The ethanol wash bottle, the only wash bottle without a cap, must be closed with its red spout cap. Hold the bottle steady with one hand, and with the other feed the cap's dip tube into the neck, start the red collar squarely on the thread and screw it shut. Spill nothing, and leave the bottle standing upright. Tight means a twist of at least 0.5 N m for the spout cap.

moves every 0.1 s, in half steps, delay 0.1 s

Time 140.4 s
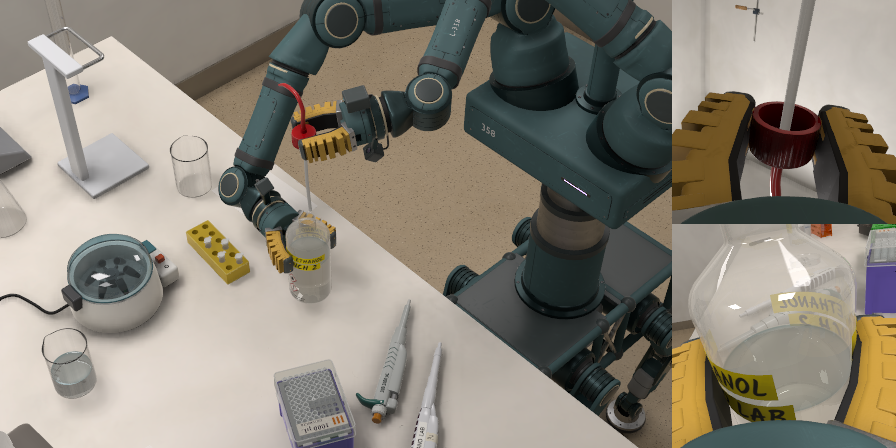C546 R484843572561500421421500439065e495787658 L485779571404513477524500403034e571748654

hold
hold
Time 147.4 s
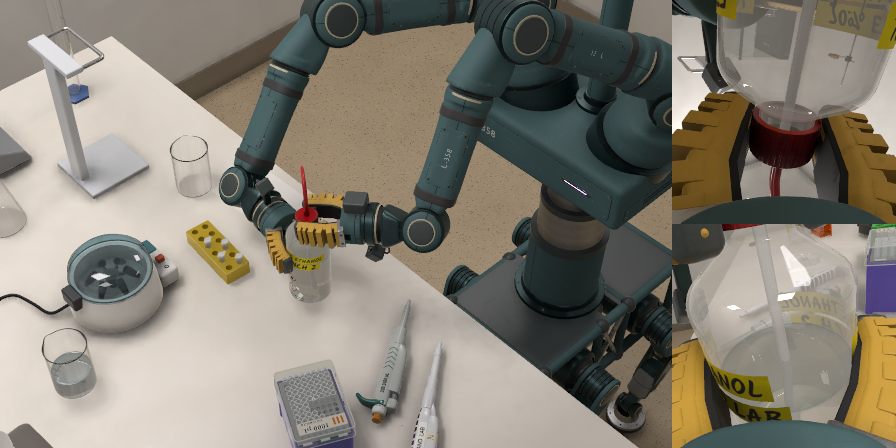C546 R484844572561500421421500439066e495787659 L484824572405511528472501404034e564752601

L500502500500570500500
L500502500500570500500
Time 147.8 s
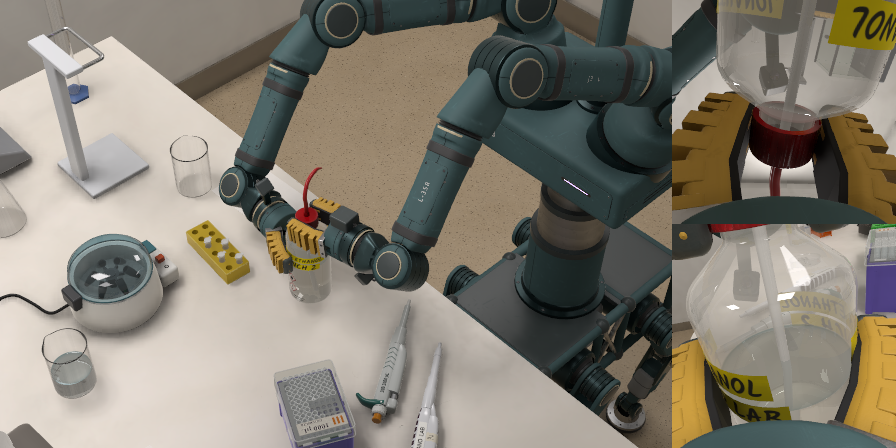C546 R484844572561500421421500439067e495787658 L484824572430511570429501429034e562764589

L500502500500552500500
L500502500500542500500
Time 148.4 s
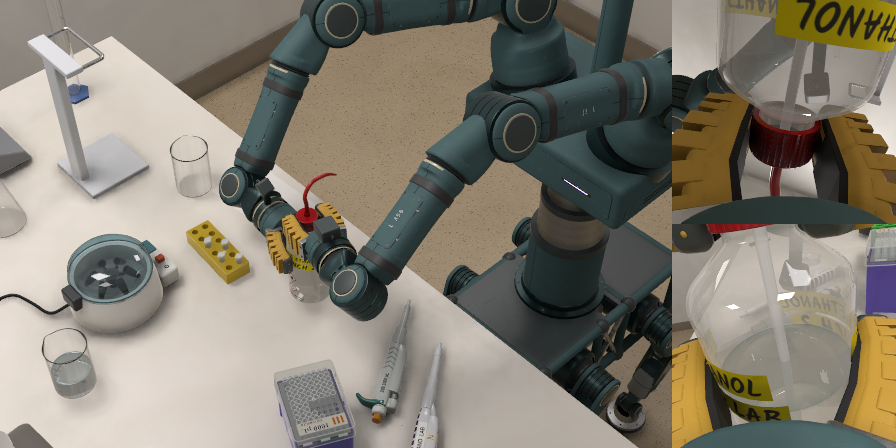C546 R484844572561500421421500439067e495787658 L484824572459511590409501458034e560783580

hold
L500500500
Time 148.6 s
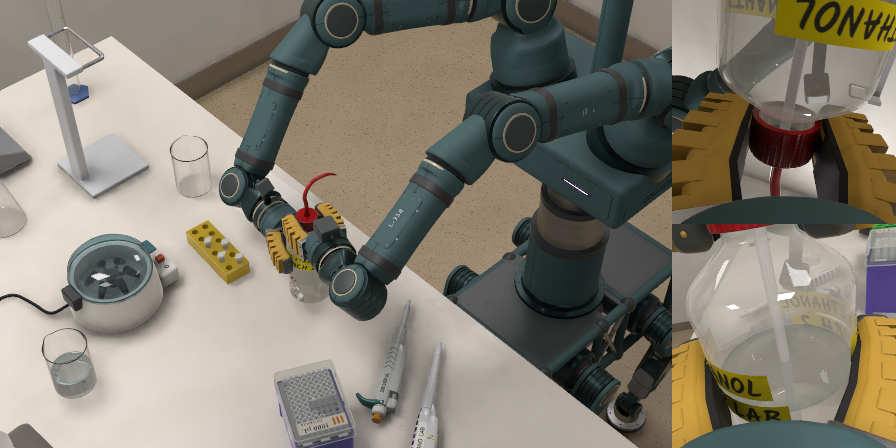C546 R484844572561500421421500439067e495787658 L484824572459512590409501458034e560783580

L502498498502494500500
L507496489502476500500
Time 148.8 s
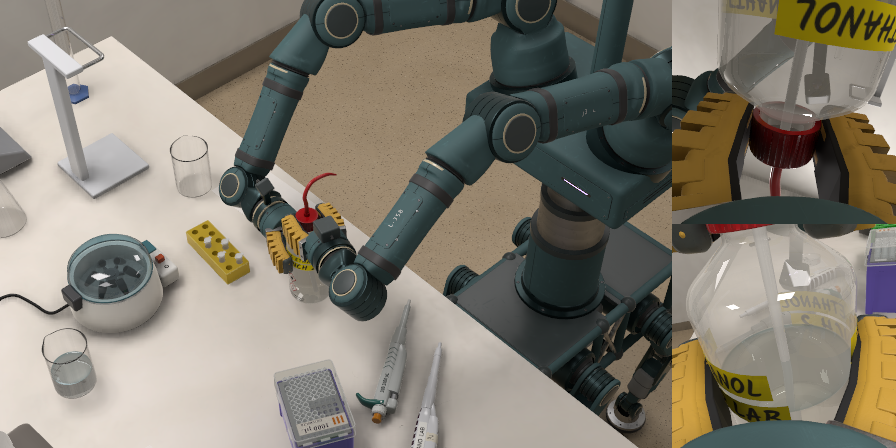C546 R484844572561500421421500439067e495787658 L484824572459511590409501459043e560783580

L514492481500456502500
L518492481500442504500
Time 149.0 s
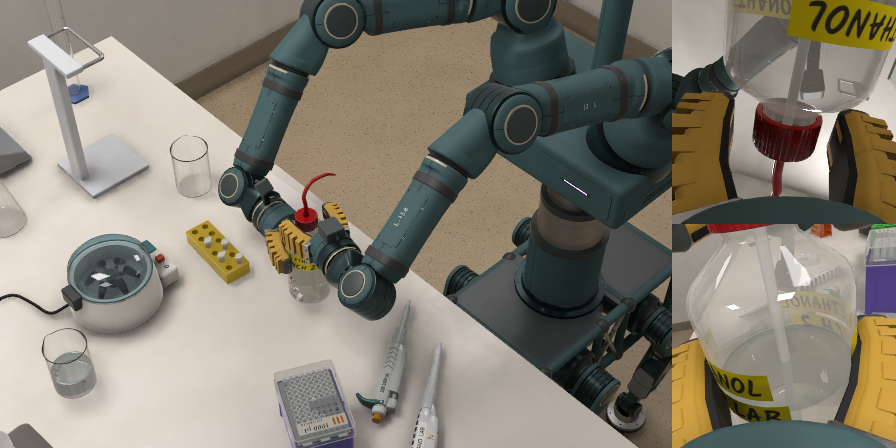C546 R484844572561500421421500439066e495787658 L485824570450510586414501449053e560779581

L515494493502434504500
L510498505502428502500e517408556
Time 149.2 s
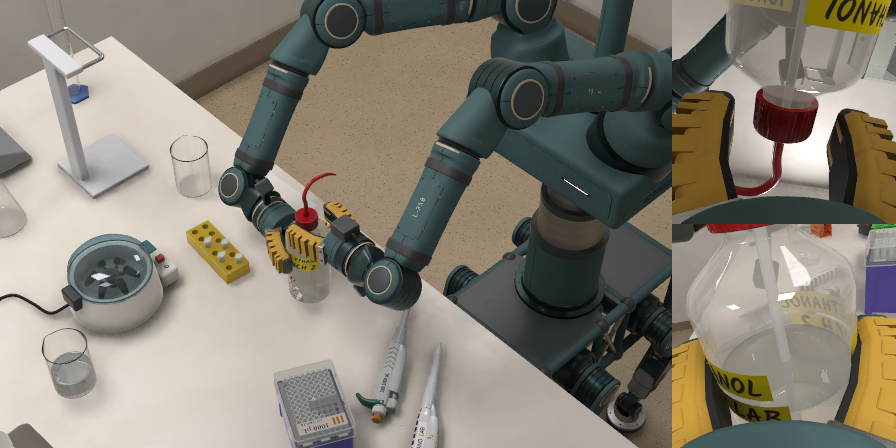C546 R484844572561500421421500439066e495787658 L487823569432509573427500432053e562770584

L505498512500422500500e516416566
L505500516500414500500e516422576
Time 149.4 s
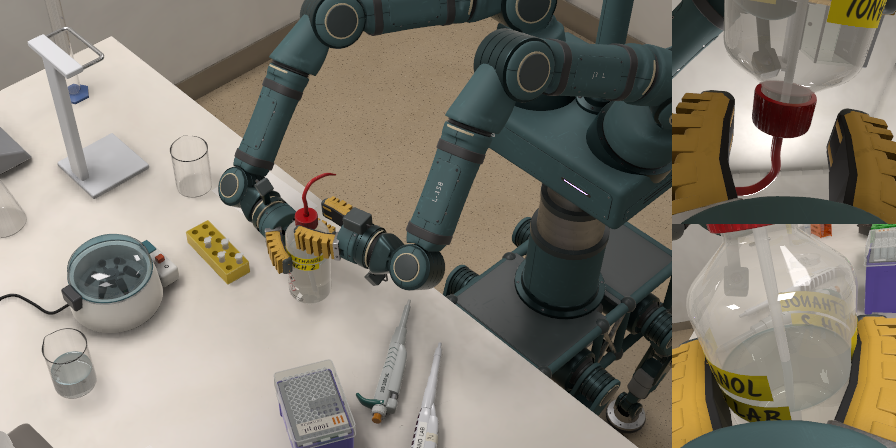C546 R484844572561500421421500439066e495787658 L488823570416508553446500416053e564760589

L505500516500410500500e513434581
L501502514500412498500e512452571
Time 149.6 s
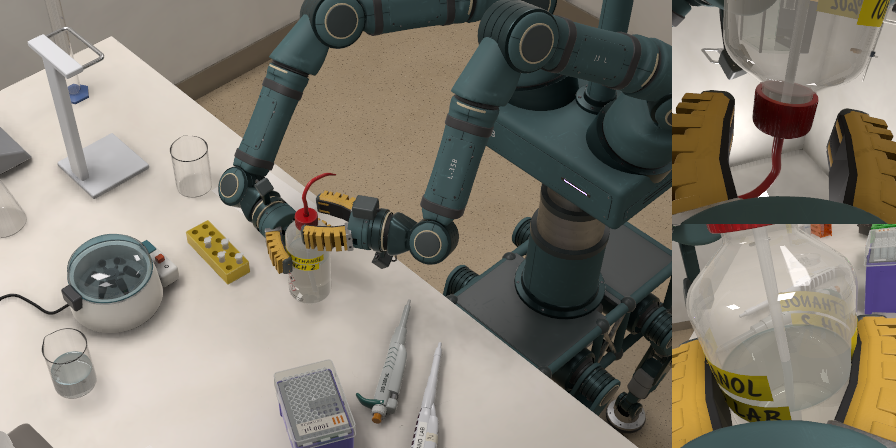C546 R484844572561500421421500439066e495787658 L488823571403508524475500403053e565752596

L487504507500424498500e507472555
L470502499500438498460
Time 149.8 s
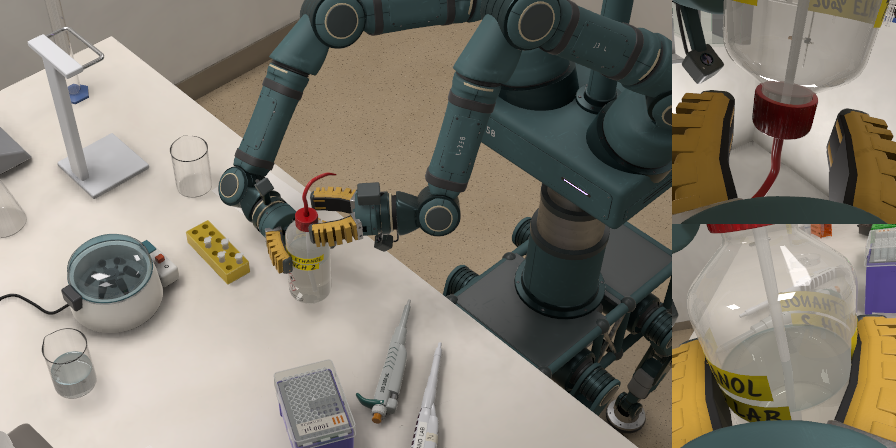C546 R484844572561500421421500439066e495787658 L488823572401508494506500400053e567747604

L468502495500460500460
L482500500500482500460
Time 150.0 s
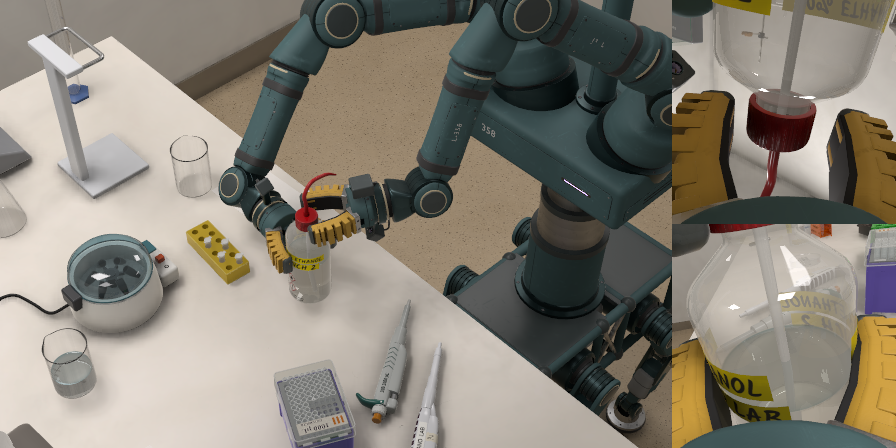C546 R484844572561500421421500439066e495787659 L485823572403509476524500403053e566746609

L496500500500496500460
L500498498502502500466
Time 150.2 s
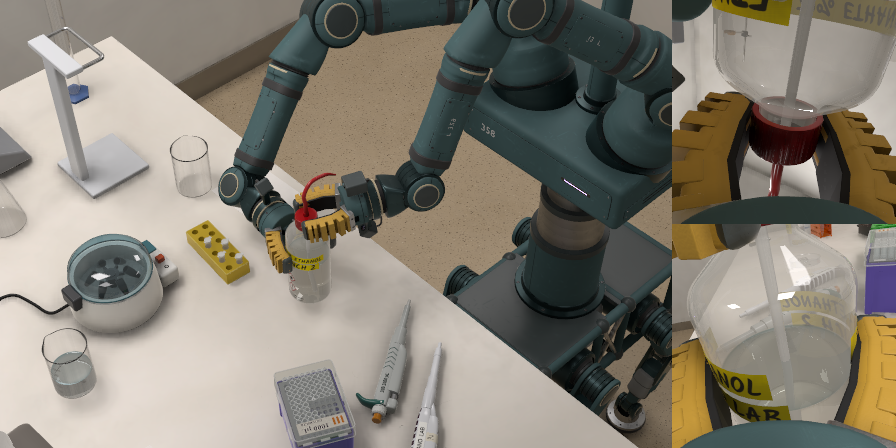C546 R484844572561500421421500439066e495787658 L484823572404509472528500404034e565746611

L498498500500516502500
L496500500500536502500
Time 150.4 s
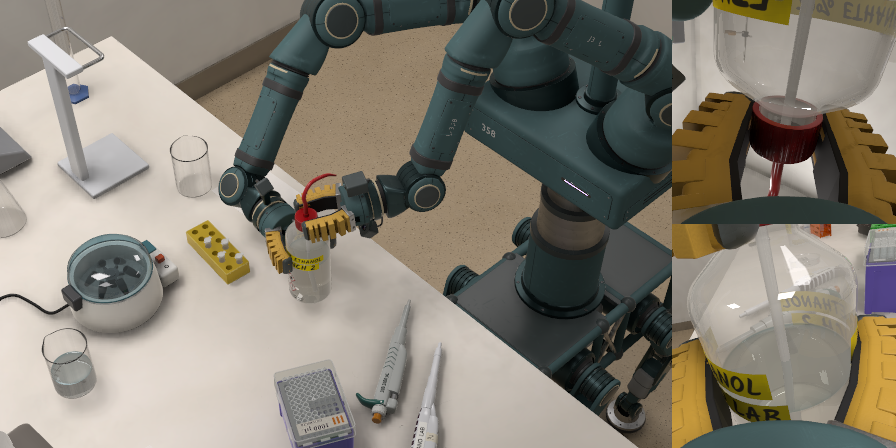C546 R484844572561500421421500439066e495787659 L484823572404509473527500404034e566746611

L496500500500554502500
L498500500500568500500
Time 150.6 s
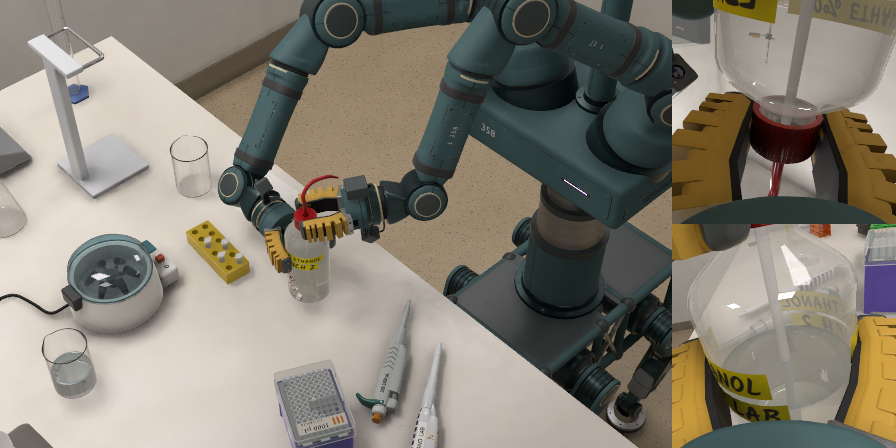C546 R483844572561500421421500439066e495787659 L483823572401509488512500401033e566747607

L498500502500578500500e500534428
L498502502500580502500
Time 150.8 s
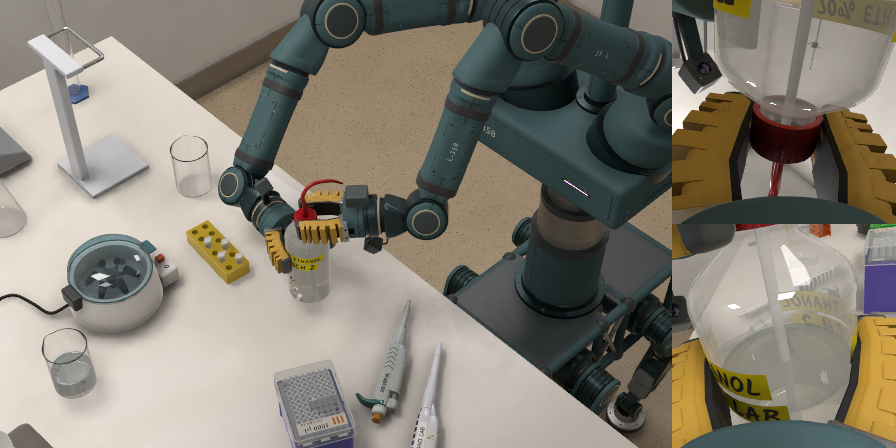C546 R483844572561500421421500439066e495787659 L483823572401509512488500401033e567748599

R502502500 L498502502500582502500
R502500498 L500502502500580502500e481576446
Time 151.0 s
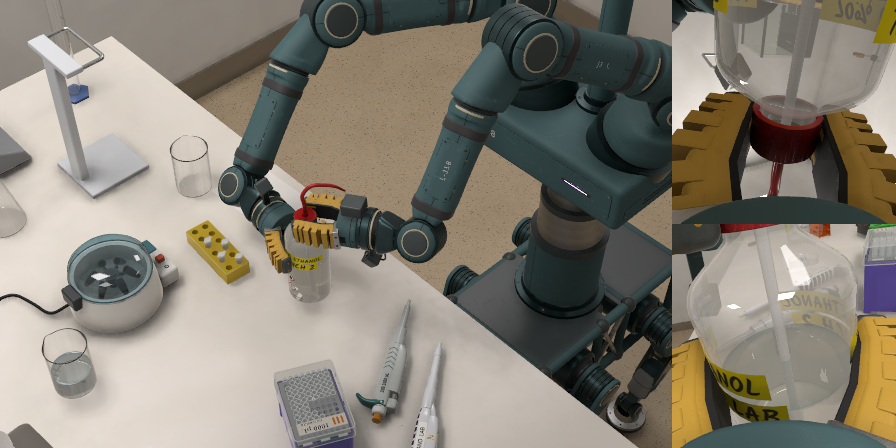C546 R483844572561500421421500439066e495787659 L483823572408509539461500408033e566752593

L500502502500578500500
L500502504500572500500
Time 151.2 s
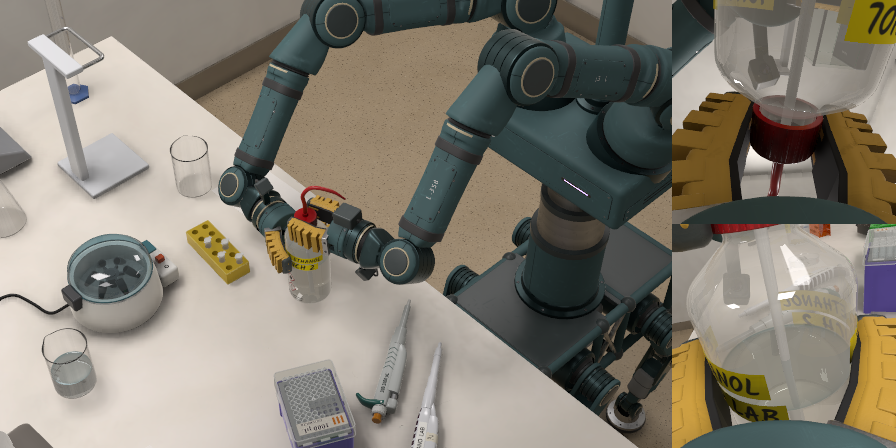C546 R484844572561500421421500439066e495787659 L483823572423509563437500423033e565760587

R502500500 L502502504500564500500
L502502502502554500500
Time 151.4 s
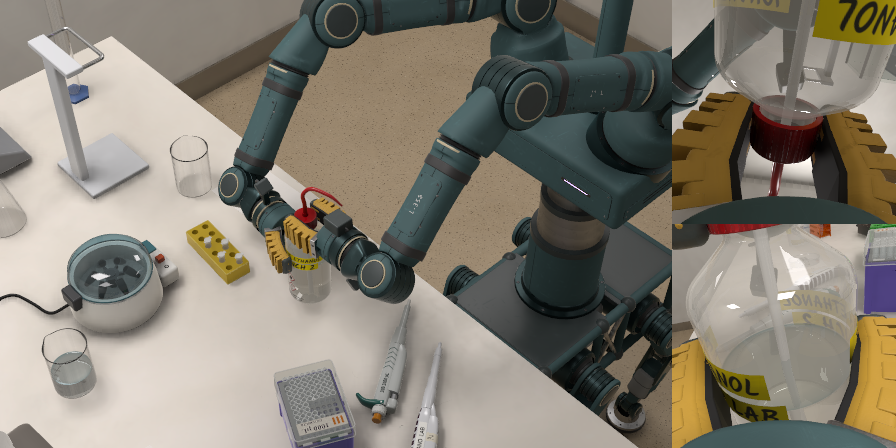C546 R484844572561500421421500439066e495787659 L483823572440509580420500440033e563768583

L500502502502534500500
L500502504500516500500
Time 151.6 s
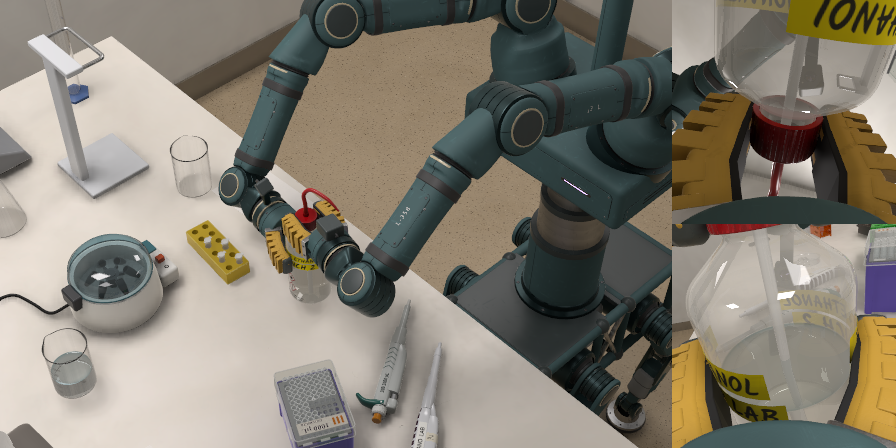C546 R484844572561500421421500439066e495787659 L484823572455509589411500455033e562778579

L500502504500504500500
hold
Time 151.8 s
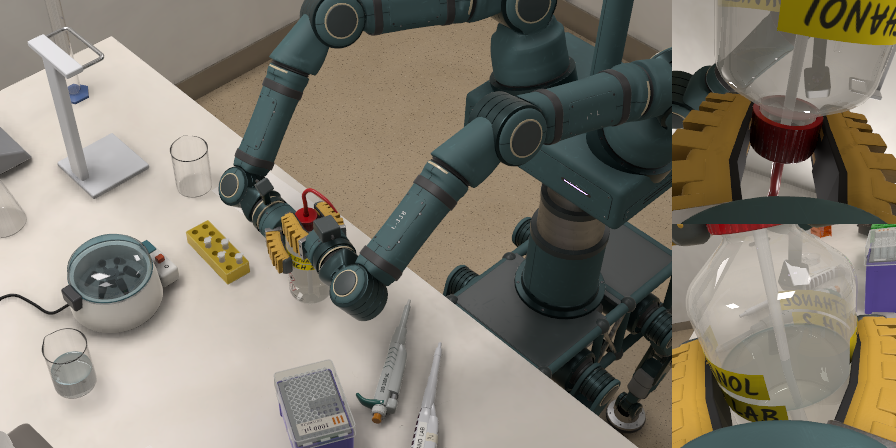C546 R484844572561500421421500439066e495787659 L484823572458509590409500458033e562782578

L500502502502500500523
hold
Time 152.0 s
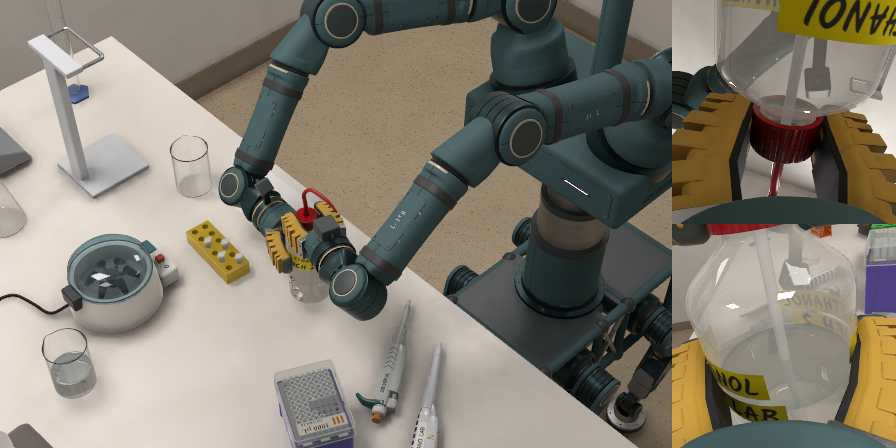C546 R484844572561500421421500439066e495787659 L484823572458509590409500458033e562782578

hold
L500500502
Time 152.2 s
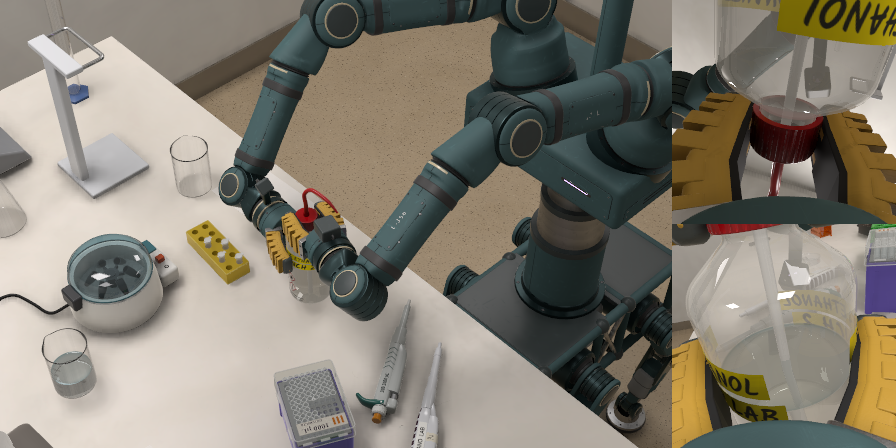C546 R484844572561500421421500439066e495787659 L484823572458509590409500458037e562782577

L500498500
L505498492500486500500
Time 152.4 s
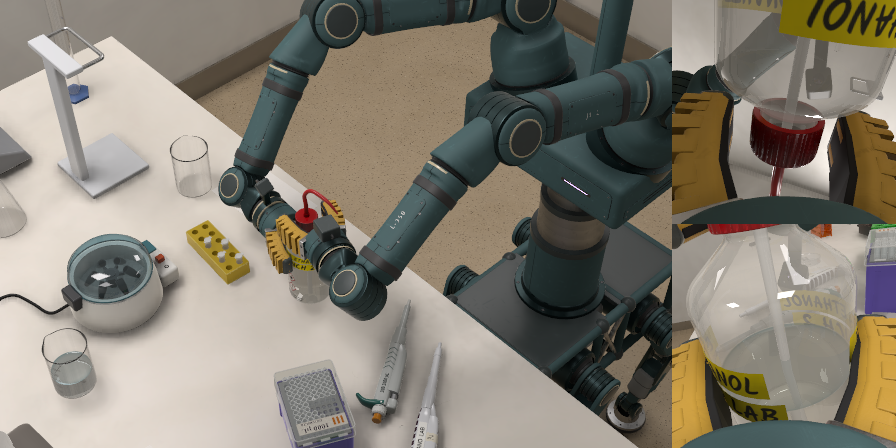C546 R484844572561500421421500439066e495787658 L484823573458509590409500458054e562782578

L511498485500466500500
L516498481500448500500
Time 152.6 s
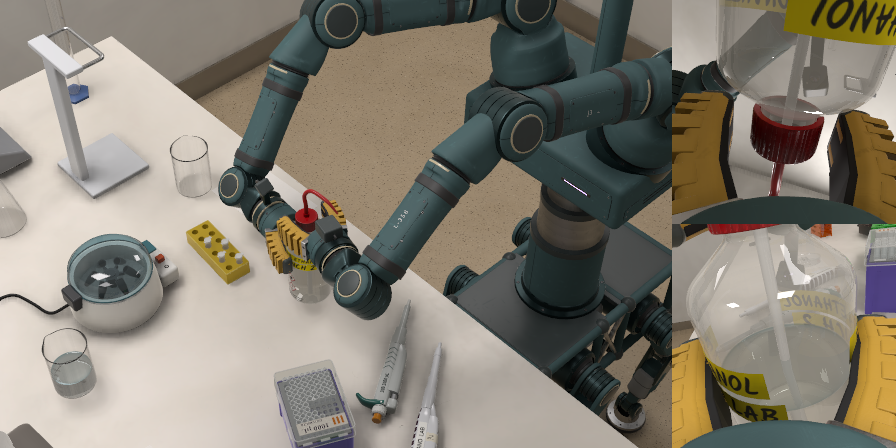C546 R484844572561500421421500439066e495787658 L484823572452508588412500452054e562780578

L515498489500436500500e519400536
L512500499500428500500e520404546
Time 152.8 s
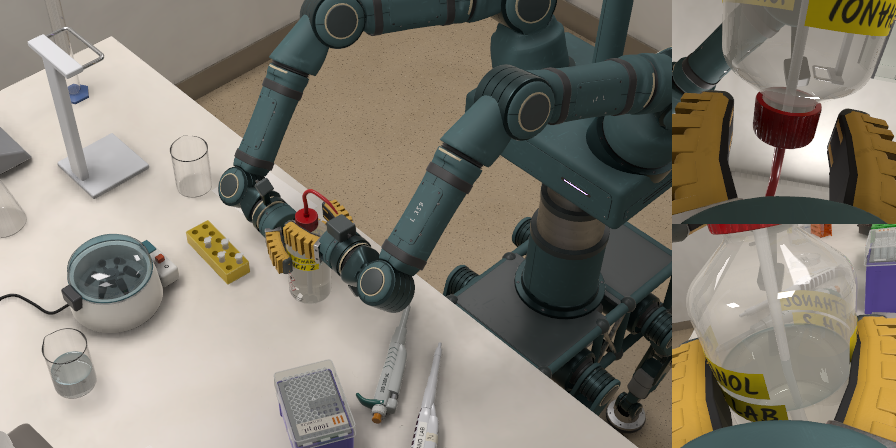C546 R484844572561500421421500439066e495787658 L486823570436508576423500436054e564770580

L509500509500420500500e521406554
L507500513500414498500
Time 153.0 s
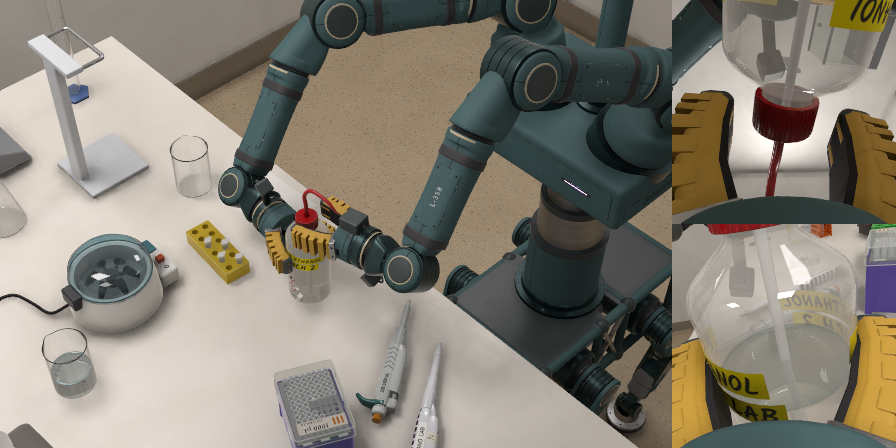C546 R484844572561500421421500439066e495787658 L487823570418508557443500418054e566760584

L507500515500414498500e528428543
L505502512500418498500e530446521
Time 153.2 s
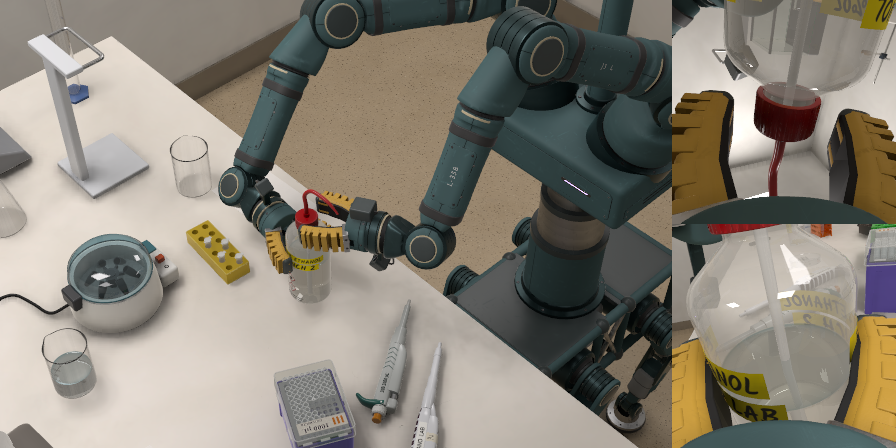C546 R484844572561500421421500439066e495787658 L487823571405508529471500404054e568752590

L503502512500422498500e521466512
L499502510500426498500e501480536
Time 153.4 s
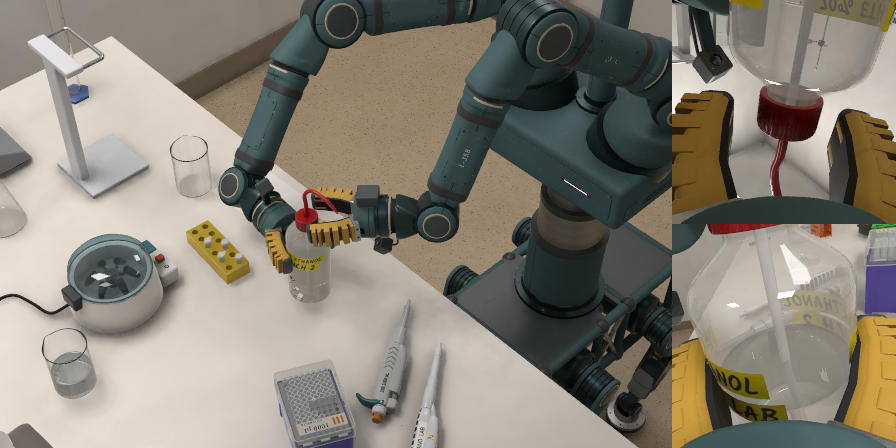C546 R484844572561500421421500439066e495787658 L488823573400508502498500400054e571746592

L497502512500428500500
L495500512500430500500
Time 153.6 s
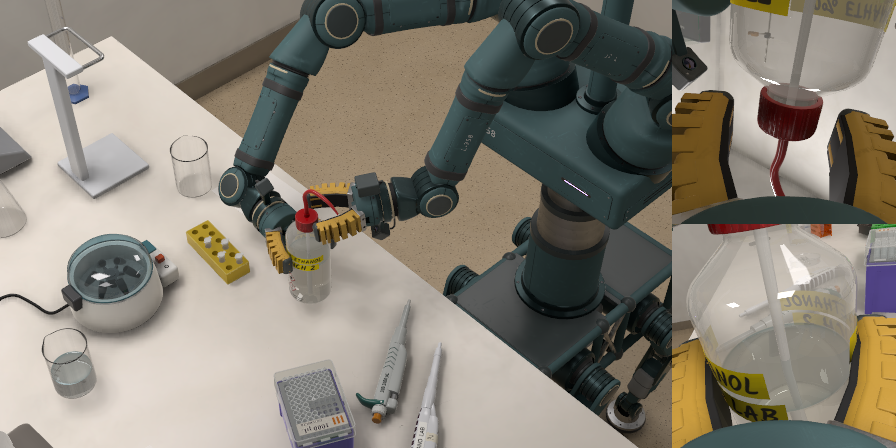C546 R484844572561500421421500439066e495787659 L488823574403509477523500403054e572743595

L493500509500426500500e475514554
L493498507500424502500e476526520
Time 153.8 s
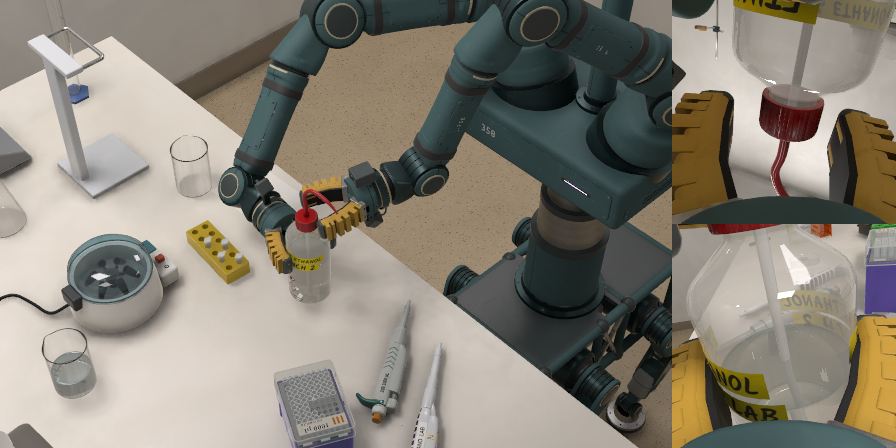C546 R484844572561500421421500439066e495787658 L487823575412509454546500411054e569743603

L490500499500422502500e467542513
L485500491500422500500e457554528
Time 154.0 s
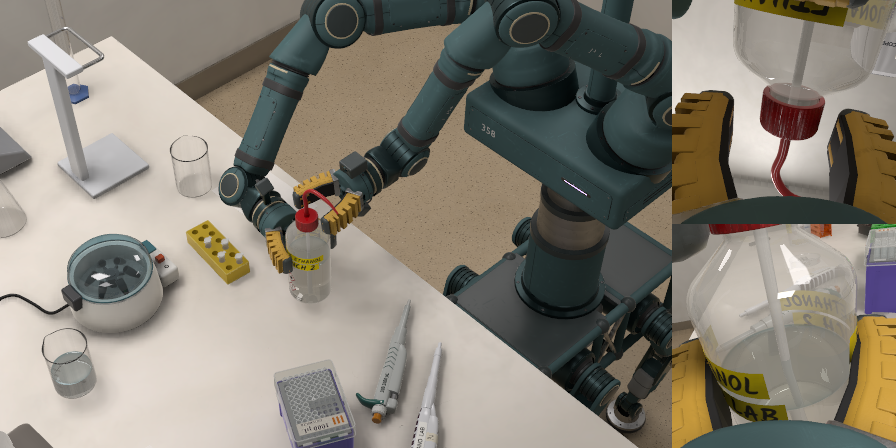C546 R484844572561500421421500439066e495787659 L487823576427508433568501426054e567746605

L481502484500428498500e457560530
L486502481500440500460
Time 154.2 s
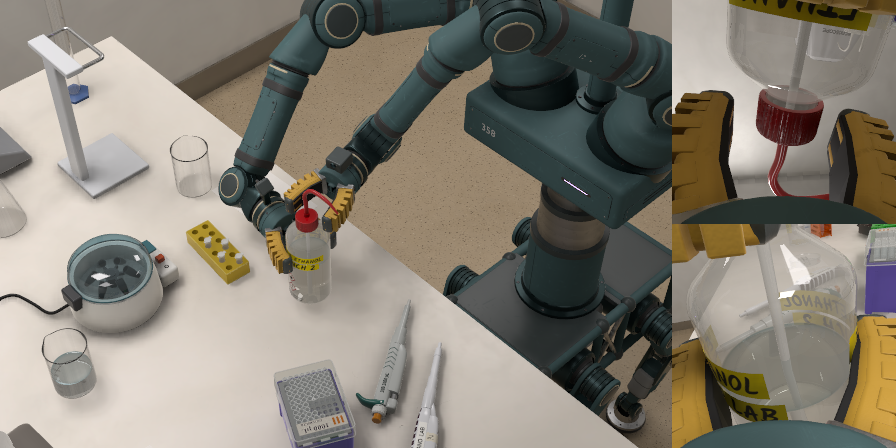C546 R484844572561500421421500439066e495787659 L485823575448509415585500447054e563751608

L494502481500462500460
L499500490500484500460
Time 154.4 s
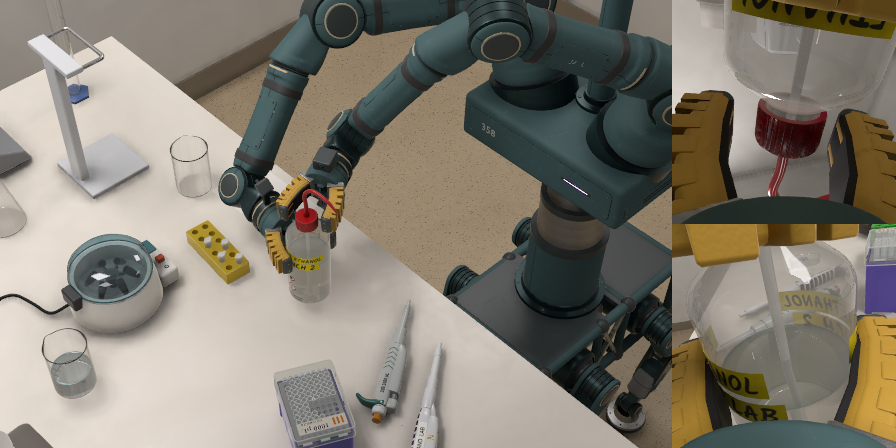C546 R484844572561500421421500439066e495787658 L483823573465509407594500465054e559757610

hold
L500498500500502500500
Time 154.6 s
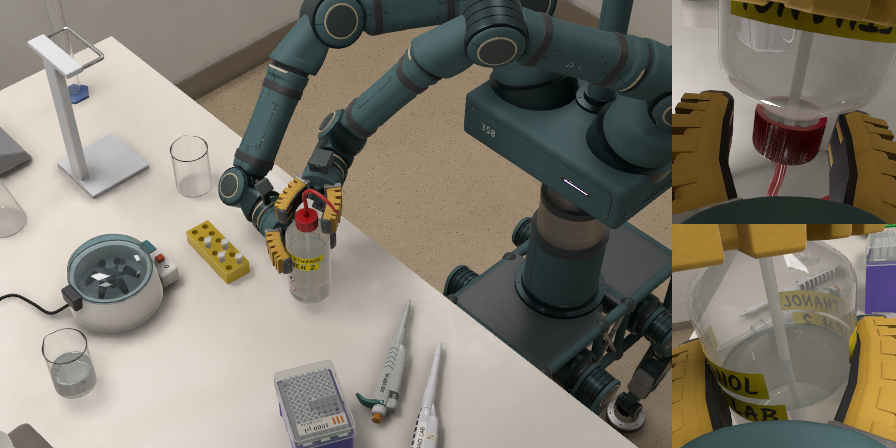C546 R484844572561500421421500439066e495787658 L483823572468509406595500468052e558759610

L500500500500516500460
L498502500500538500490
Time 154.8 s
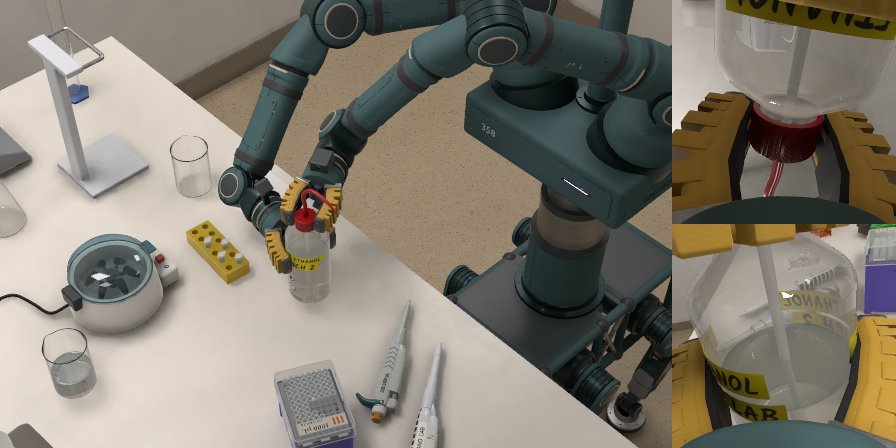C546 R483844572561500421421500439066e495787658 L483823572467509406594500467034e558759610

L498502498500558502490
L496502498500574502490
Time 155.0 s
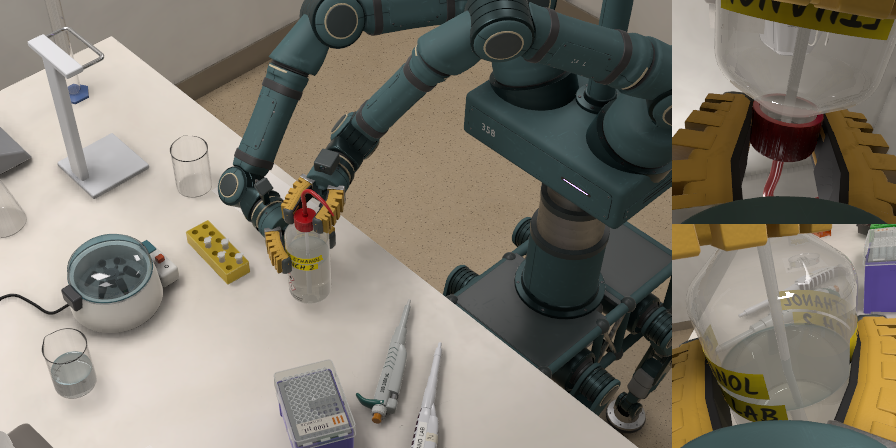C546 R483844572561500421421500439066e495787658 L483823572453509412588500453033e560756609

L496504500500580500490
L496504502500578500500
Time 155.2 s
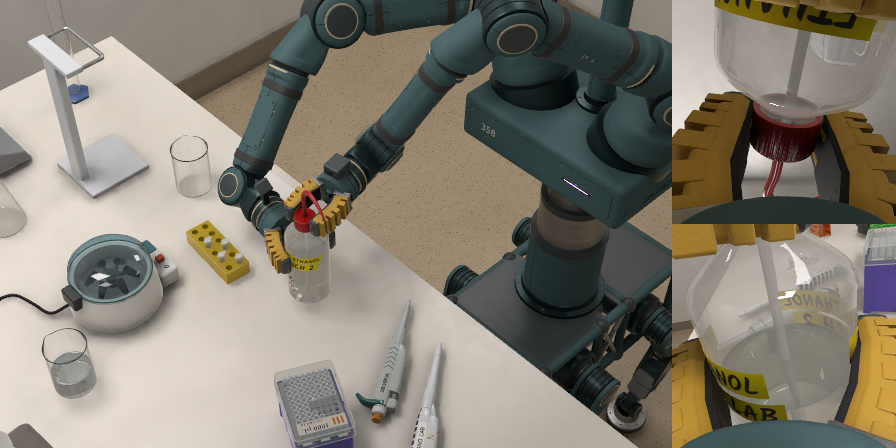C546 R483844572561500421421500439066e495787658 L483823572431508428572500431034e563751606

L498504502500576500500e534482437
L498504502500576500500
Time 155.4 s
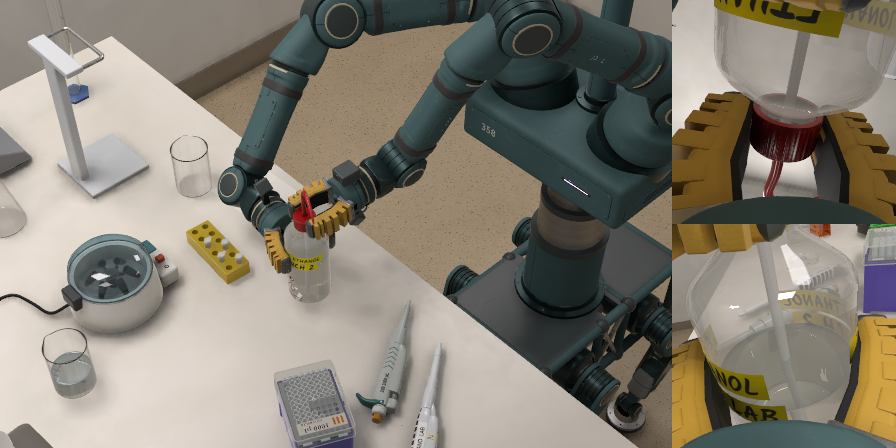C546 R483844572561500421421500439066e495787658 L483823572415508448552500414033e567747600

L498504502500574500500
L498504502500572500500
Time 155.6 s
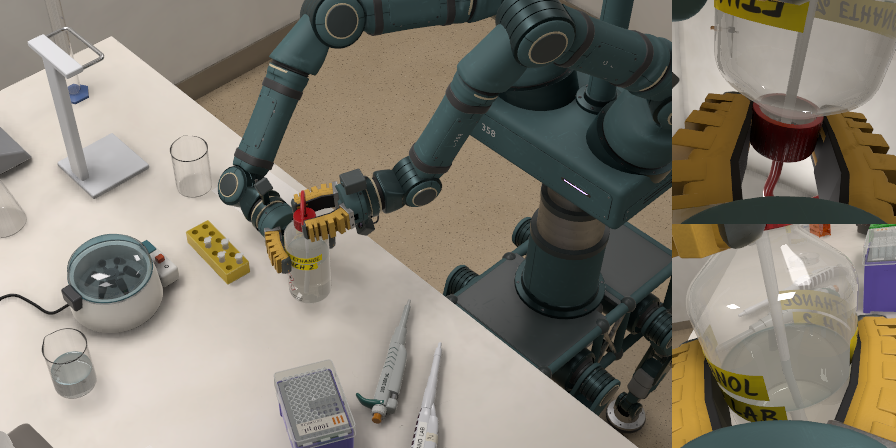C546 R483844572561500421421500439066e495787659 L483823572404508472528500404033e571746593

L498504504500572500500
L498504504500572500500e515528439
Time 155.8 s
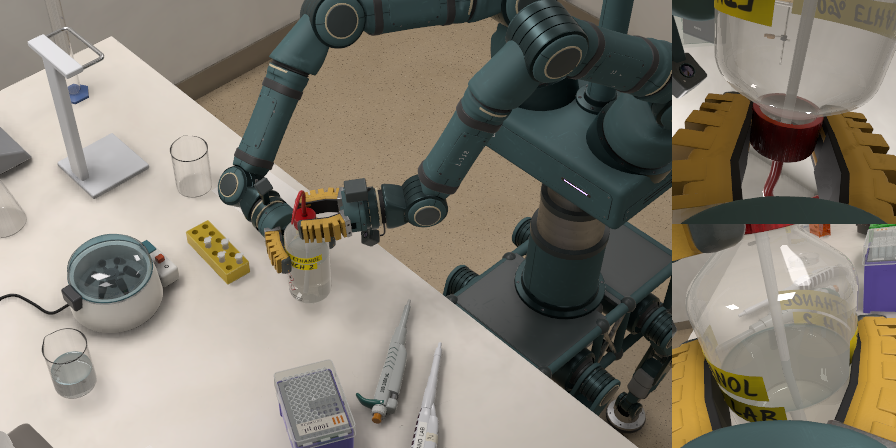C546 R483844572561500421421500439066e495787659 L483823572400508496504500400033e574747585

L498504504500572500500
L498504504500576500500
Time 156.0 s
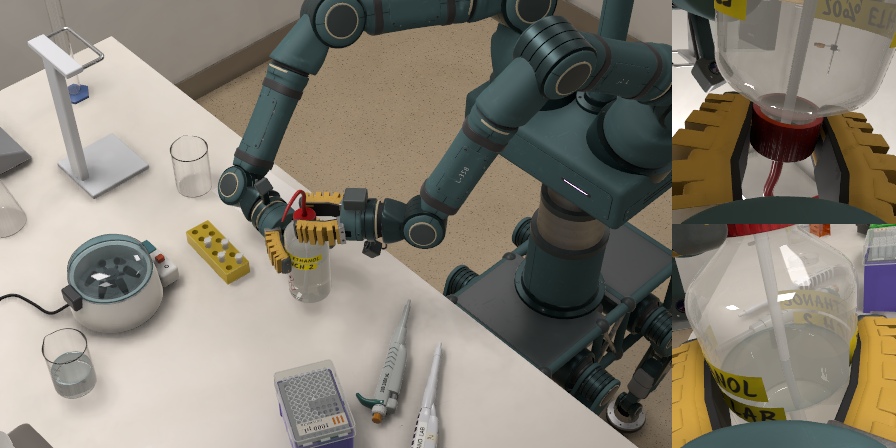C546 R483844572561500421421500439066e495787659 L483823573403508521479500402033e576749579

L498504504500580500500e481566468
L498504502500580502500
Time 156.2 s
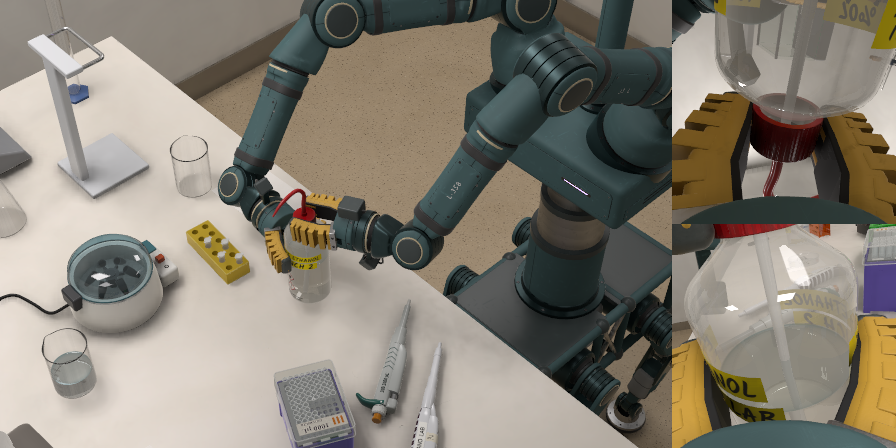C546 R483844572561500420420500439066e495787659 L483823573409508540460500408033e576753574

L500504504500578502500
L500504502498570500500
